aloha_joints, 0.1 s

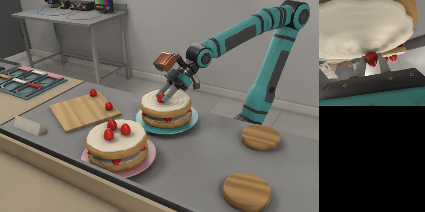R joints 40 -29 131 -1 23 0, 427 -312 127, 62 -53 -58, 65 76 0, 34. Camera 1494 57 699, -83 -30 -48, -31 95 -5
[0.704, -0.501, 2.293, -0.009, 0.401, 0.008, 0.30]

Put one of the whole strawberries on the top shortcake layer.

[0.705, -0.500, 2.293, 0.005, 0.400, -0.011, 0.29]
